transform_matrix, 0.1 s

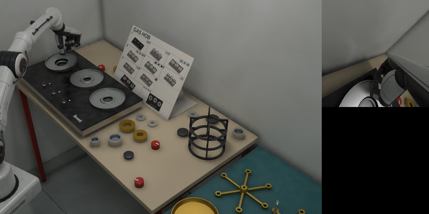R 848 296 76, -5 0 -100, 98 18 -5, 0, tips 24 56 154, 27 73 157, 9 64 89, -15 61 79, -31 59 72. Base. Camera -559 -1076 1187, 69 39 -61, 50 -87 0
matrix: -0.182 0.982 -0.049 0.848 0.983 0.182 -0.002 0.296 0.007 -0.049 -0.999 0.076; gripper: 0.000; thumb: 0.024 0.056 0.154; index: 0.027 0.073 0.157; middle: 0.009 0.064 0.089; ring: -0.015 0.061 0.079; little: -0.031 0.059 0.072
base: 0.000 0.000 0.000

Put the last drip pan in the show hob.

matrix: -0.182 0.982 -0.049 0.849 0.983 0.182 -0.003 0.296 0.006 -0.048 -0.999 0.071; thumb: 0.029 0.077 0.142; index: 0.031 0.054 0.144; ring: -0.015 0.062 0.079; little: -0.030 0.059 0.073
